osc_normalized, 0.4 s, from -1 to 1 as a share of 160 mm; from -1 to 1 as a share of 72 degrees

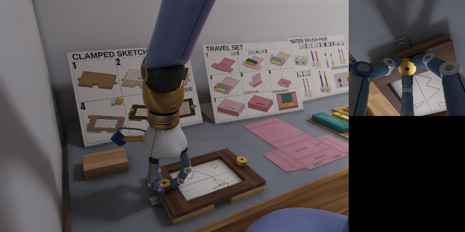R 405 135 46, 1 0 -100, 53 -85 0, 20, tips 0 -18 147, 17 8 147, -15 10 146. Base. Camera 61 313 396, 78 -46 -43, -50 -86 1

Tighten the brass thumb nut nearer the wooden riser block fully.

[-0.004, -0.004, 0.000, 0.005, -0.002, -0.400, 0.92, 0.000, 0.000, 0.000, -0.003, 0.014, 0.005, -0.001, -0.012, 0.000, 0.000, 0.000, 0.000]
